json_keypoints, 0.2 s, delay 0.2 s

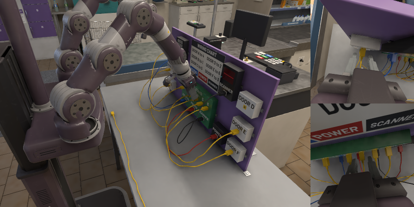R 579 -37 1040, 42 0 -91, -1 -100 -1, 34. L 582 297 1171, 43 0 -91, -1 -100 0, 34. Base. Camera 109 -747 1537, 31 78 -55, 93 -37 0
{"right": {"points": [529.0, -36.7, 1149.3, 579.8, -9.6, 1040.6, 579.2, -63.4, 1040.2]}, "left": {"points": [531.1, 296.8, 1279.3, 582.0, 269.8, 1170.7, 582.3, 323.5, 1170.8]}, "base": [0.0, 0.0, 0.000]}

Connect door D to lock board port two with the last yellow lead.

{"right": {"points": [456.1, -74.9, 1176.1, 507.6, -40.9, 1069.7, 500.3, -93.8, 1062.8]}, "left": {"points": [476.6, 294.2, 1295.8, 541.2, 266.4, 1194.9, 530.0, 318.6, 1187.8]}}
